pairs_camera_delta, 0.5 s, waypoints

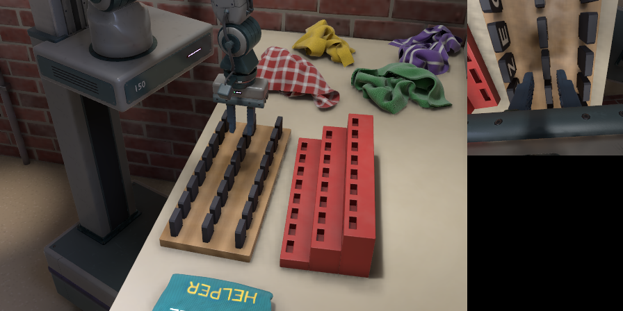R 18 -62 1252, 3 79 61, -96 -14 23, 30. Base. Camera 821, -3 -79 -61

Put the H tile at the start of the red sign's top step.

position x=+0 y=+44 z=+37 rotation rx=-0.1 ry=+0.1 rz=+0.0 | base forward=+0 left=+0 turn_left=+0.0
